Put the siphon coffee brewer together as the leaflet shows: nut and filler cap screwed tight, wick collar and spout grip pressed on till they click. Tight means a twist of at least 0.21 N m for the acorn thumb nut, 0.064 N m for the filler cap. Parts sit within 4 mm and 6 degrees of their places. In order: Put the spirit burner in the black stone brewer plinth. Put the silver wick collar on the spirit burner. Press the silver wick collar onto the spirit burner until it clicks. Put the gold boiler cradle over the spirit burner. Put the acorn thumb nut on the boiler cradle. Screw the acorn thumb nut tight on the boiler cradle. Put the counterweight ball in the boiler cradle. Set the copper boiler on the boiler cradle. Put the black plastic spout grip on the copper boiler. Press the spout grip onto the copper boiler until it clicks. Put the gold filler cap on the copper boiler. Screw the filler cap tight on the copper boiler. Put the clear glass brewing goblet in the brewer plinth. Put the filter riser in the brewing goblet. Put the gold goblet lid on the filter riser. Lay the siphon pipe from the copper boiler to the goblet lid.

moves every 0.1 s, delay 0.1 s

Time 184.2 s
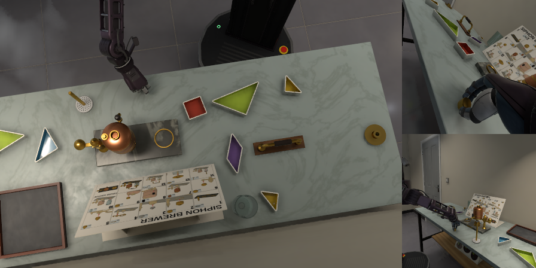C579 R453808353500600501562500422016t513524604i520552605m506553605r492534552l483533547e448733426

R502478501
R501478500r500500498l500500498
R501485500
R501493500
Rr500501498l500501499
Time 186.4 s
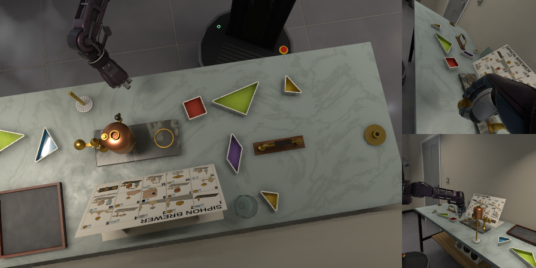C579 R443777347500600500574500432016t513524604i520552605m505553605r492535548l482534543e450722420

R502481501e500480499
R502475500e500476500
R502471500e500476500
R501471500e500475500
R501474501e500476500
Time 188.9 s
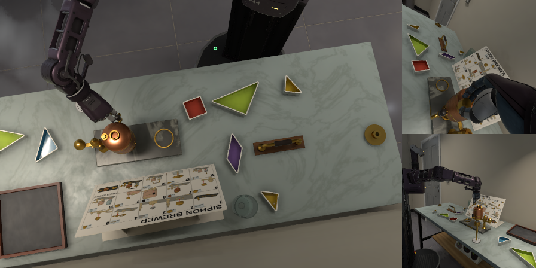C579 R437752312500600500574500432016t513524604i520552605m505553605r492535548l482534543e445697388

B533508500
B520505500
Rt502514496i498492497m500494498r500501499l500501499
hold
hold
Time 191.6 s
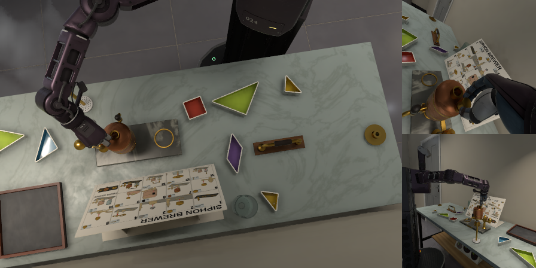C579 R433757298500600500574500432016t513524604i519552605m506553606r491536547l482535542e445700368

Ri500495499m499495498
Rt501511497i500494499
Rt501516495i499492498m499492497l500500501
R501501500t503530487i498485494m499486493r500500501
R501502500500502501500t506541476i496479490m499480489
R501502500500516501500t505539478i496480491m499481490
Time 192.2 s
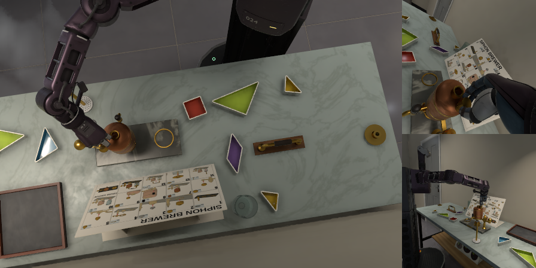C579 R433757298500600500574500432014t513525604i521551605m504552605r491536548l481535543e445701368

R501501500500531501500t505536480i495483492m500482491r500500499
R501502500500539500500t504532485i493489495m499484493l500500499
R501501500500540500500t505524490i493493497m499487495
R501501499499541500500t505516495i497494498m502491497
R500502499499538499500t503511497i498496499m500493498
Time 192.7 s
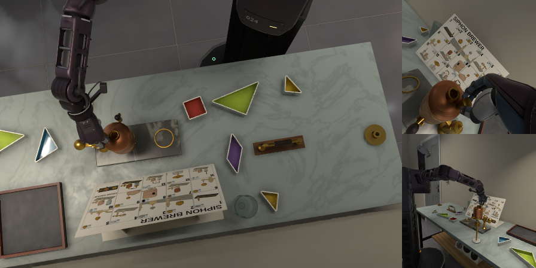C579 R433757298499600501525501403014t512526604i521550605m505553606r491536547l481535543e442694379

R500502499500523499500t500504499i500498499m500498499
R499502499500509500500t498500500i501500500m500502500
R500502500500502500500t498498500i500502500m500504500
R500501500t499497499i500505500m500505500
Rt500495500i500507500m500506500r500499504l500500501
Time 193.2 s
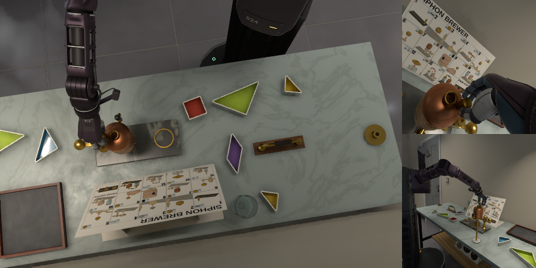C579 R433758298500600500497500400020t512522604i522553605m505556605r491536547l481535542e443686380

Ri499507500m500503500r500499503l501498504
Rt500498501i499504501r500498506l501497504
R503499501500497500500i499501500r500499504l501499505
R503500501500484501500t501501500r500500503
R502500501501470501500r500500502
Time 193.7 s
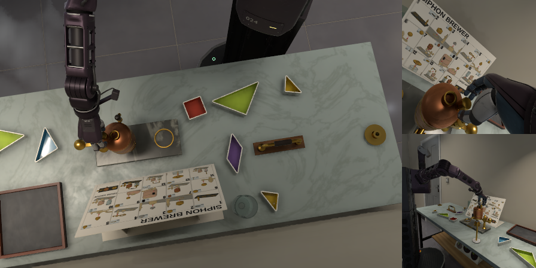C579 R433758297500600500501500400029t512518605i521559605m505560605r491534553l482533548e443686380

R501499501500460500500r500500502l500500501
R501499501499455500500l500500501
R502499500499454500500
R502500500500455500500
R502500500500469500500
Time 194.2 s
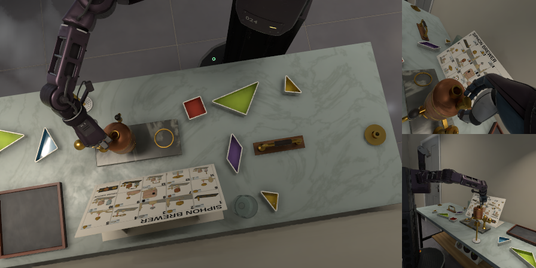C579 R433758298500600500568500427028t513519604i520559605m505560605r491534555l482533549e443700373

hold
hold
Rt500503500i499497500m500496500l501499501
Rt500505500i499496500m500495500
Ri500496500m500495500
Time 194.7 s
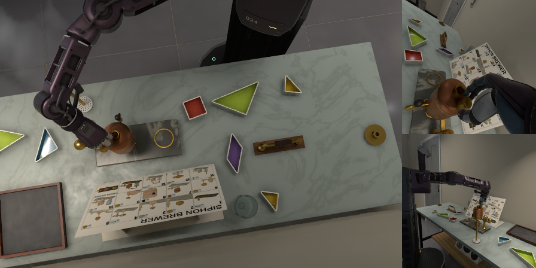C579 R433758298500600500581500441025t513520604i520558605m505558606r491534555l482533550e446703365

Rt500504500i500496500m500496500
Rt500504499i500499500m500497499
Rt502523492i498490497m500489495r500500498l500500498
Rt505538479i497482492m499482490
Rt506543472i497478489m499479487r500500497l501500498
Rt506541473m501480488l501500498
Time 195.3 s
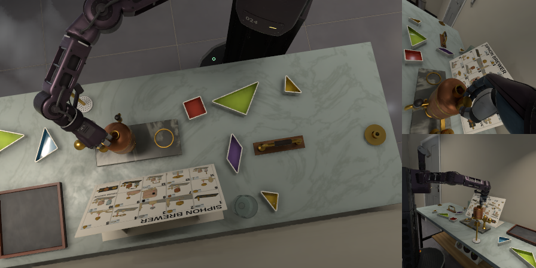C579 R433758298500600500581500441015t513526604i519554605m503552604r491534554l482533549e446703365

R502499500500514500500t506540474i497474488m503482490r500500498
R502499500500532500500t504539476i495475489m501482491r500500498l500500498
R502499502500543500500t502533482i496480493m501485493r500500498l500500498
R502499502500545500500t502531484i496482494m501487494r500500498
R503499500500542500500t501525489i496486495m501490496r500500498l500501498
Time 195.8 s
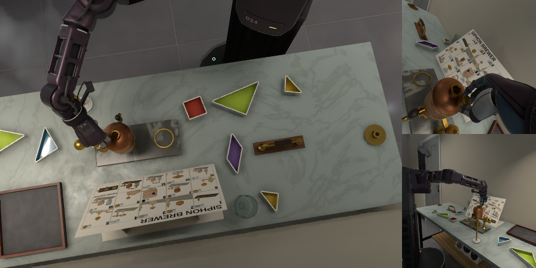C579 R433758298499600500553501415013t514527604i522554605m504550604r492534551l482533546e442699376

R504499499500538500500t500517494i497490497m501494498r500501498
R502500499500531500500t499511497i498493498m500496499r500500499l500500499e506470499
R500500499500518500500t500504499i499498499m500498499r500500501l500499501
Rt501500499i500502500m500500499
R501499500500501500500t502499499i501504500m500503499
